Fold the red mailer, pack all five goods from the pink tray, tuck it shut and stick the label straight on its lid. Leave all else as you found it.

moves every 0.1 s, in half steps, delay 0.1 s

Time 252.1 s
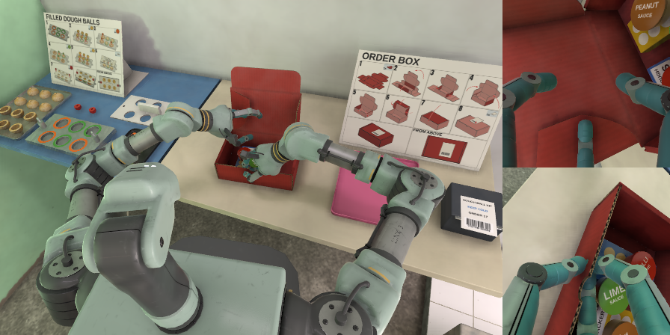C549 R483681405438574524531495595000t500492645i506504646m496504645e576641350 L486659436575550545489575435068t500543646i537479647m466479647e381650383

Lm492496500
hold
hold
Lm494497501
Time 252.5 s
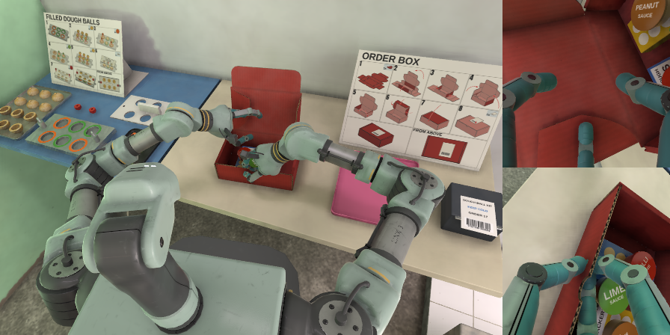C549 R483681405437574524531495595000t500492645i506504646m496504645e576641350 L486659436575550545489575435070t500543646i537479647m463478646e381650383

hold
L497500497
L483496480
L465494458m495498501
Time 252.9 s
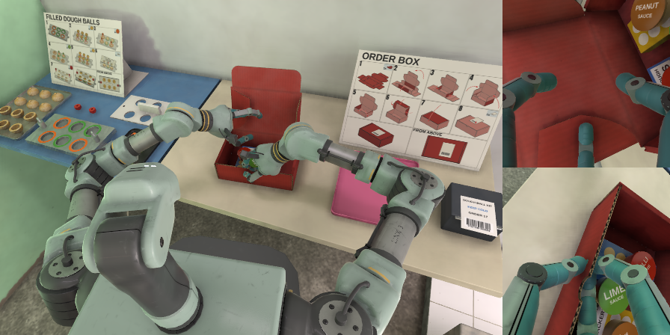C549 R483681405437574524531495595000t500492645i506504646m496504645e576641350 L485659435574550545489575435071t500543646i537479647m461477647e380650382

L453490442
L447488437m498499501
L442484442m500499500
L432482449m502500500
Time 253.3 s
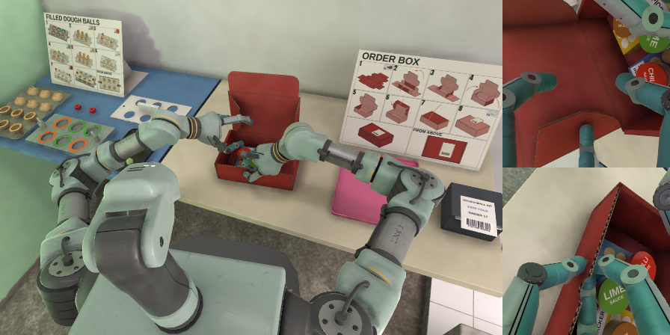C549 R483681405438574524531495595000t500492645i506504646m496504645e576641350 L476657426574549545489575435074t500543646i537479647m458476648e369649377

L424480459m504502499
L424480465m504502499
L447484476
Lm502501500
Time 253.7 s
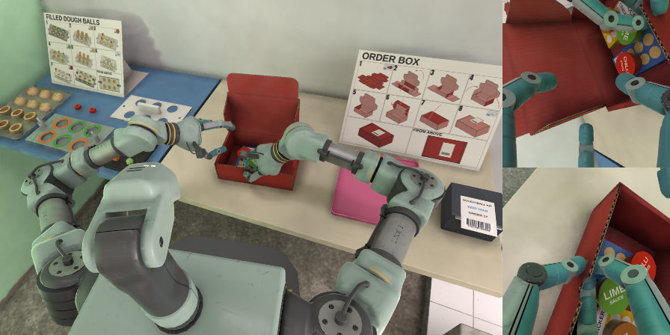C549 R483681405438574524531495595000t500492645i506504646m496504645e576641350 L464654419574549545489575435071t500543646i537479647m462478647e357645370

hold
hold
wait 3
L503498500
hold
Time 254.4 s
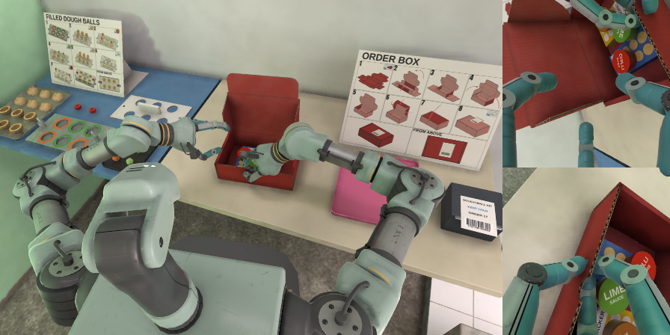C549 R483681405438574524531495595000t500492645i506504646m496504645e576641350 L463654419575550544489575435070t500543646i537479647m463478647e356645369

hold
hold
R503512497t500519488i475485480m524485480 L537458509493490518500t500496500i496502500m504502500
R503500497t500507497i491494495m509494495 L573418518487480535500t500488500i489506500m510506500
R503496497t500499500i501500500m499500500 L603382526484474546500t500488500m510506500
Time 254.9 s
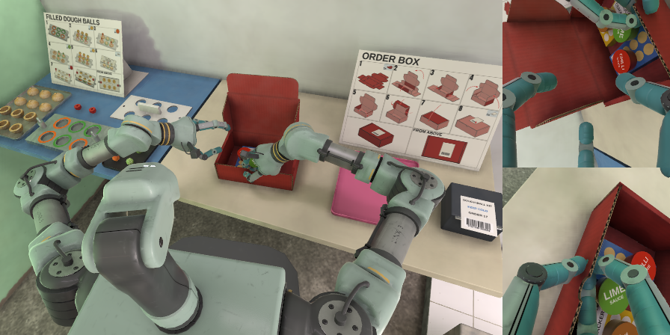C549 R483681405438575524531495595000t500492645i506504646m496504645e576641350 L466651420571554545487573433066t500541647i536480647m464479647e364638377

R504494499t500498500i502501500m499501500 L607374528483470552500t500488500i489506500m511506500
R503488497t500498499i503501499m498501499 L600372529485470551500t500496499i495503498m505503498
R500478497t500497499i503502499m497502499 L588374531485472551500t500499500i498501500m502501500
R500470497t500487500i511506500m488506500 L566386539488474545500t500496499i495503498m505503498
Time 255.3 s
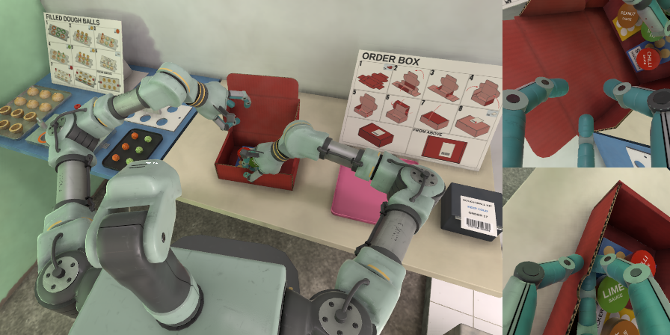C549 R483680406439575524531495595006t500487645i509506646m493506646e576639350 L485629427540578548478559422041t500529646i524486646m475486646e396605388

R499466499t500482501i515508501m483508501 L544400546488478539500t500486495i483510493m517510493
R500464500501498499500t500488501 L529416553491480534500t500499500i499500500m501500500
R509448497509490497500 L523442564492484524500t500493498i491505497m508505497
R521432496517480495500 L521470574497490514500t500506503i508495504m493496504
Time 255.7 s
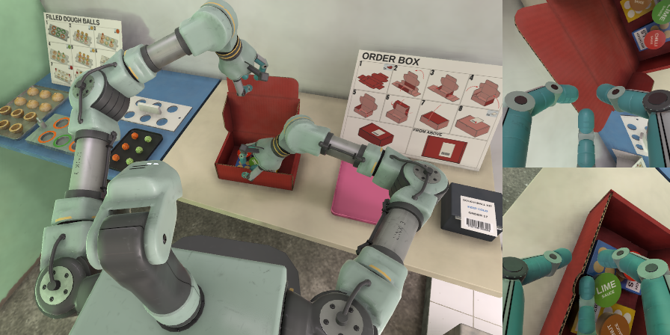C549 R484674406439575524530494595036t500472646i522513647m479513646e576635350 L491615434518587546476549416025t500522644i516490644m483490644e422588383

R543440492530464491500 L513492560
R560462490541448488500m499500500 L505500534t500505502i507496503
R572484486551438487500
R575492483555434486500
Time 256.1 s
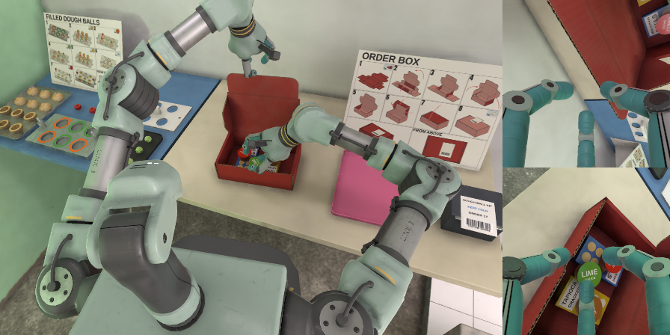C549 R491666405437574524507475597039t500472646i524514647m476514647e582634345 L493613444512588545477547415035t500526646i522487646m479487646e431588382

R577494485555432486500
R577496485556432483500 L497500497500500500500
R577496487554432484500
R575496486557432484500
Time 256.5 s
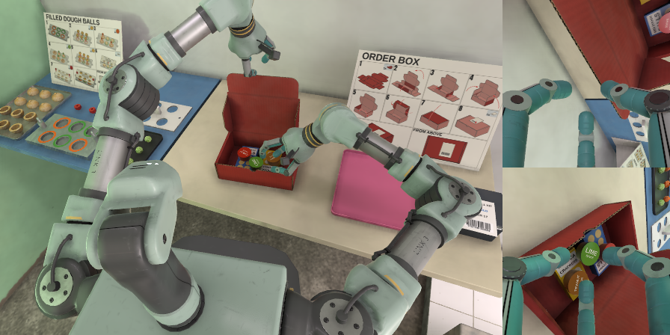C549 R507665402435572522463444574040t500472646i524514647m476514647e589639337 L493613444512588545477547415035t500526646i522487647m478487646e431588382

R575494486557432484500
R574496487555432486500
R558512503546442487500
R534532520534456489500
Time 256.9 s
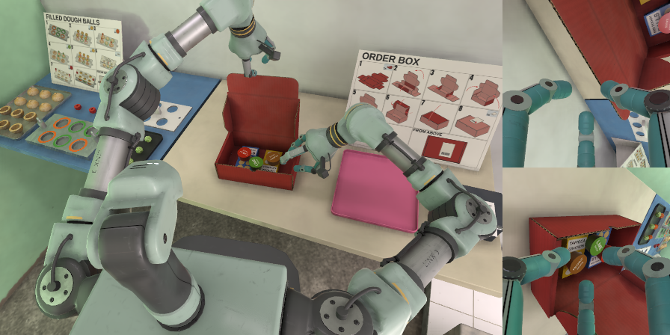C549 R520665400433572519436431533040t500472646i524514647m476514647e593643331 L494613444512588545477547415035t500526646i522487647m478487646e431588382

R512534524521474493500
R501522516
hold
L497496497
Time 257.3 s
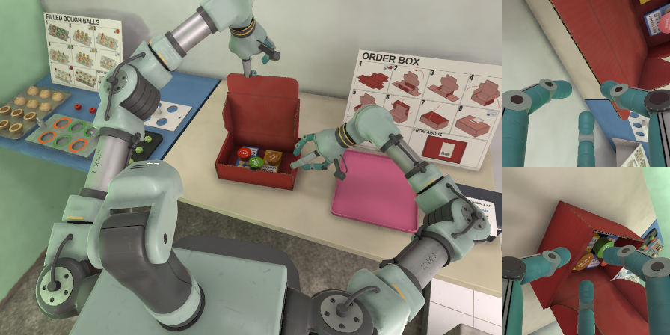C549 R522670403433572518431430519040t500472646i524514647m476514647e591647332 L493614444512588545477547415035t500526646i522487647m478487646e431588382

hold
hold
R497498500
hold
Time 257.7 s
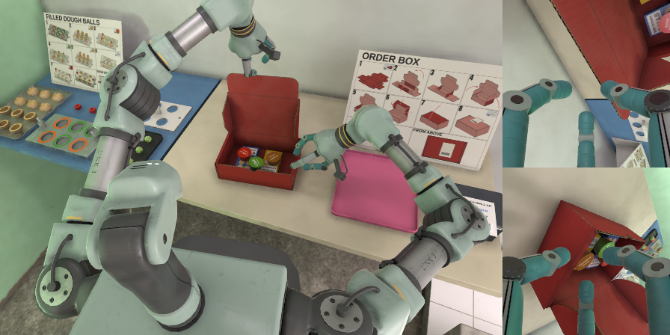C549 R522670403433572518431430519040t500472646i524514647m476514647e591647332 L494613444512588545477547415035t500526646i522487647m478487646e431588382

L496498496
L493498493
hold
hold
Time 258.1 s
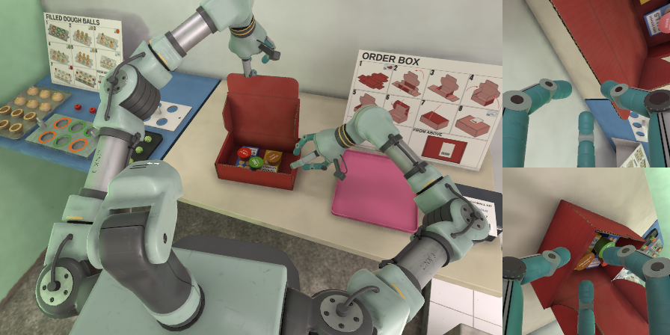C549 R522670403433572518431430519040t500472646i524514647m476514647e591647332 L493613444512588545477547415035t500526646i522487647m478487646e430588382

hold
hold
R501514499 L499512499t500495500i496503500m504502500
R501528499 L500528500497500500500
R501536499 L500540500i496503500m504502500
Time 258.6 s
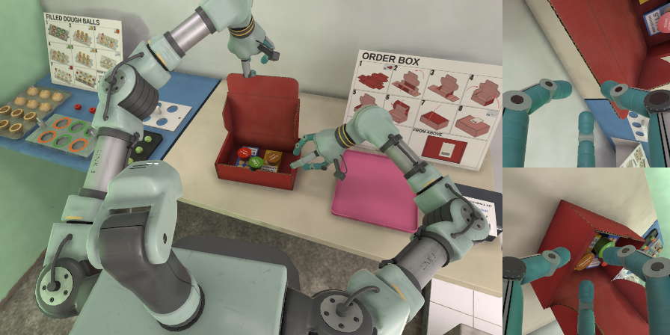C549 R522672403433572518431430519040t500472646i524514647m476514647e591648332 L493615444512588545477547415029t500522646i520489647m480488647e430589383

R500530500 L499540499t500495500i495502500m504503500
R499526499 L497534497i495502500m504503500
R500522497 L496528496t500495500i495502500m504503500
R500528497 L496522496t500495500i495503500m504502500
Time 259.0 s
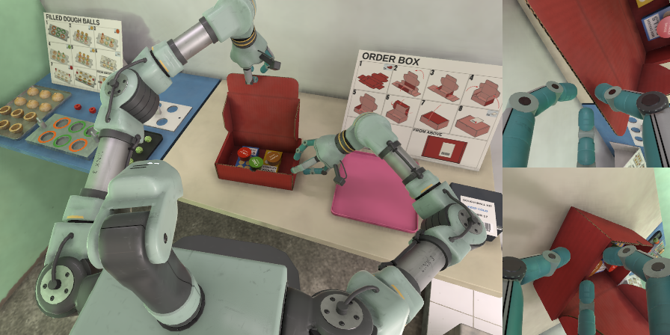C549 R522676404432571518431430518041t500472646i524516647m476516646e591651331 L494622444512589544477546414020t500518646i515491647m484491647e428593385

R500532497i500497500 L496516499t500495500i496503500m504502500
R497532497i500495500m500495500 L497512500t500495500i495503500m505502500
Ri499494500 Lt500495500i495503500m505503500
Ri498492500m501493500 Lt500501500i495503500m505503500
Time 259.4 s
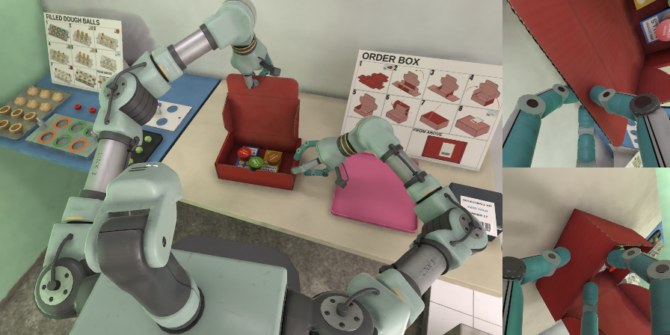C549 R523677403431570519432428518045t500472646i524521646m476521646e592652330 L493624443512589544477546414009t500512647i510493647m489493647e427595385

Ri499489500m502492500 Li494504499m505504499
Ri499487500m500488500 Li494505499m506504499
Ri499486500m501487500 L497502500503500500500t500499500i497503498m502502499
Ri499485499m500486499 L493502487516498496500t500493497i492505494m507505495
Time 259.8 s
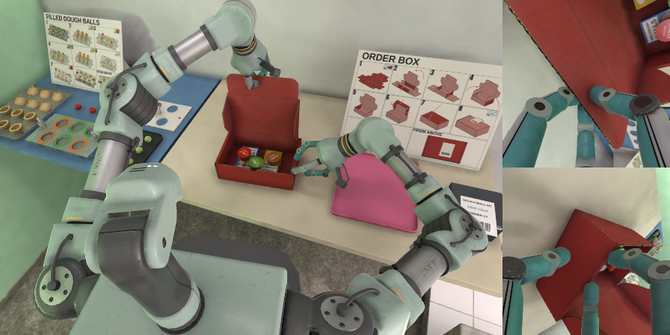C549 R523677403431570519433428518045t500472646i524521647m476521647e592652330 L493624443512589544477546414005t500514646i507495648m493495648e427595385

Ri497487499m502488499 L491504473531498492500i492505494m508505495
R493528498i497486499m502487499 L487504463543500490500
Ri497485499m501486499 L485506459546500487500t500494498m507505496
Ri497484499 L485508462546500487500
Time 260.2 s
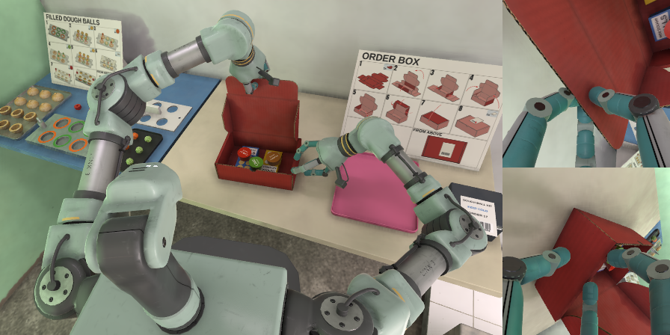C549 R523677403431569519433428518044t500472646i524520647m476519647e591652330 L492625438516576563480565426003t500512646i506495647m493495647e415595387

Ri497484499m501485499 L488512464544500488500
Ri497483498m501484498 L489514469544500488500
Ri498482498m501484498 L491518470544500488500
Ri498482498m501483498 L489526474544500488500
